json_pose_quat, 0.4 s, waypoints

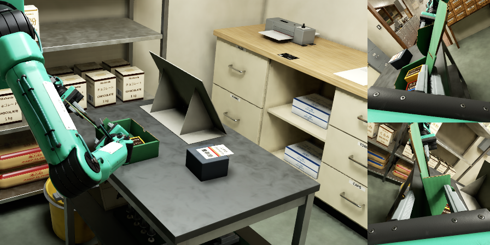R 409 -91 981, 16 97 -18, 75 0 67, 60. L 403 94 981, 20 -96 -19, -75 -2 -66, 6. Base. Camera -237 -1539 1763, 51 75 -42, 84 -53 6
{"right": {"position": [0.409, -0.091, 0.981], "rotation": [0.206, -0.367, -0.676, -0.604], "gripper": 0.060}, "left": {"position": [0.403, 0.094, 0.981], "rotation": [0.196, 0.380, -0.671, 0.606], "gripper": 0.006}, "base": [0.000, 0.000, 0.000]}

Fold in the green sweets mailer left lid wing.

{"right": {"position": [0.409, -0.074, 0.983], "rotation": [0.206, -0.367, -0.676, -0.605]}, "left": {"position": [0.401, 0.093, 0.982], "rotation": [0.198, 0.374, -0.678, 0.601], "gripper": 0.000}}
